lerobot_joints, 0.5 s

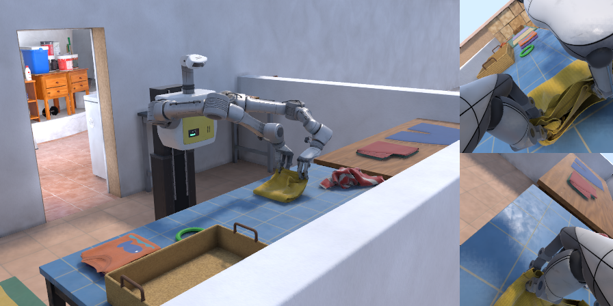R joints 102 20 -101 99 96 -32 7, 533 180 86, 0 -14 -99, 0 99 -14, 0, tips 17 40 134, 25 56 136, 2 54 136, -11 49 131. L joints 66 56 -63 88 119 -59 -57, 668 174 84, 0 -14 -99, 0 99 -14, 1, tips 17 -39 135, 26 -54 136, 10 -58 136, -11 -52 132. Torso joints 677. Base. Camera 1877 -1523 810, -68 68 -28, 71 70 -3
{"right_j1.pos": 102.4, "right_j2.pos": 20.2, "right_j3.pos": -101.5, "right_j4.pos": 98.7, "right_j5.pos": 96.1, "right_j6.pos": -31.5, "right_j7.pos": 6.6, "right_grip.pos": 0, "right_thumb_x.pos": 16.9, "right_thumb_y.pos": 40.3, "right_thumb_z.pos": 134.2, "right_index_x.pos": 25.2, "right_index_y.pos": 56.2, "right_index_z.pos": 135.8, "right_middle_x.pos": 1.9, "right_middle_y.pos": 53.8, "right_middle_z.pos": 136.2, "right_ring_x.pos": -11.2, "right_ring_y.pos": 49.4, "right_ring_z.pos": 131.0, "left_j1.pos": 66.0, "left_j2.pos": 55.7, "left_j3.pos": -63.5, "left_j4.pos": 87.8, "left_j5.pos": 119.5, "left_j6.pos": -58.9, "left_j7.pos": -57.2, "left_grip.pos": 1, "left_thumb_x.pos": 16.5, "left_thumb_y.pos": -38.5, "left_thumb_z.pos": 134.7, "left_index_x.pos": 26.0, "left_index_y.pos": -54.4, "left_index_z.pos": 135.8, "left_middle_x.pos": 9.6, "left_middle_y.pos": -57.7, "left_middle_z.pos": 136.2, "left_ring_x.pos": -11.3, "left_ring_y.pos": -51.7, "left_ring_z.pos": 131.7, "t1.pos": 676.6, "forward.pos": 0.0, "left.pos": 0.0, "turn_left.pos": 0.0}

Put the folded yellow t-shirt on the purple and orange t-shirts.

{"right_j1.pos": 104.3, "right_j2.pos": 25.8, "right_j3.pos": -99.1, "right_j4.pos": 104.0, "right_j5.pos": 97.3, "right_j6.pos": -31.8, "right_j7.pos": 6.5, "right_grip.pos": 0, "right_thumb_x.pos": 21.6, "right_thumb_y.pos": 78.0, "right_thumb_z.pos": 114.6, "right_index_x.pos": 20.0, "right_index_y.pos": 34.4, "right_index_z.pos": 125.0, "right_middle_x.pos": 5.6, "right_middle_y.pos": 40.9, "right_middle_z.pos": 129.2, "right_ring_x.pos": -11.1, "right_ring_y.pos": 51.1, "right_ring_z.pos": 131.7, "left_j1.pos": 71.2, "left_j2.pos": 56.8, "left_j3.pos": -65.3, "left_j4.pos": 91.4, "left_j5.pos": 118.6, "left_j6.pos": -59.2, "left_j7.pos": -51.0, "left_grip.pos": 0, "left_thumb_x.pos": 21.2, "left_thumb_y.pos": -78.1, "left_thumb_z.pos": 115.1, "left_index_x.pos": 18.8, "left_index_y.pos": -30.8, "left_index_z.pos": 123.6, "left_middle_x.pos": 5.9, "left_middle_y.pos": -43.9, "left_middle_z.pos": 129.1, "left_ring_x.pos": -11.3, "left_ring_y.pos": -51.4, "left_ring_z.pos": 131.6, "t1.pos": 677.6, "forward.pos": 0.0, "left.pos": 0.0, "turn_left.pos": 0.0}
